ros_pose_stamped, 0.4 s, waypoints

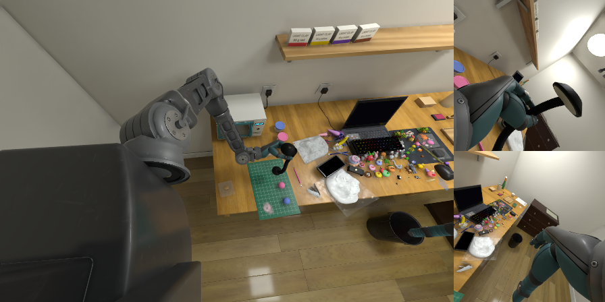R 609 38 530, 0 0 -100, 100 0 0, 96, tips 15 -12 123, 21 106 124, 4 106 125, -13 107 122. L 477 361 243, 80 -60 11, -59 -80 -5, 13, tips 15 -30 124, 21 -58 126, 4 -58 125, -12 -56 122. Base. Camera 164 63 899, 3 46 -89, 100 -7 0
right_pose: {position: {x: 0.6094, y: 0.0377, z: 0.5297}, orientation: {x: -0.707, y: -0.707, z: 0.000, w: 0.001}}
right_gripper: {position: 0.0960}
right_thumb: {thumb_x: 0.0149, thumb_y: -0.0120, thumb_z: 0.1231}
right_index: {index_x: 0.0211, index_y: 0.1056, index_z: 0.1242}
right_middle: {middle_x: 0.0039, middle_y: 0.1063, middle_z: 0.1253}
right_ring: {ring_x: -0.0126, ring_y: 0.1067, ring_z: 0.1216}
left_pose: {position: {x: 0.4767, y: 0.3612, z: 0.2433}, orientation: {x: 0.629, y: -0.226, z: 0.711, w: 0.218}}
left_gripper: {position: 0.0128}
left_thumb: {thumb_x: 0.0147, thumb_y: -0.0299, thumb_z: 0.1243}
left_index: {index_x: 0.0211, index_y: -0.0576, index_z: 0.1258}
left_middle: {middle_x: 0.0039, middle_y: -0.0578, middle_z: 0.1254}
left_ring: {ring_x: -0.0121, ring_y: -0.0563, ring_z: 0.1218}
base: {forward: 0.0000, left: 0.0000, turn_left: 0.000}

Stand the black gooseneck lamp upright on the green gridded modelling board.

right_pose: {position: {x: 0.6095, y: 0.0375, z: 0.5297}, orientation: {x: -0.707, y: -0.707, z: 0.000, w: 0.000}}
left_pose: {position: {x: 0.4514, y: 0.3434, z: 0.1794}, orientation: {x: 0.623, y: -0.245, z: 0.704, w: 0.236}}
left_gripper: {position: 0.0000}
left_thumb: {thumb_x: 0.0168, thumb_y: -0.0482, thumb_z: 0.1185}
left_index: {index_x: 0.0206, index_y: -0.0471, index_z: 0.1216}
left_middle: {middle_x: 0.0042, middle_y: -0.0540, middle_z: 0.1231}
left_ring: {ring_x: -0.0116, ring_y: -0.0515, ring_z: 0.1199}
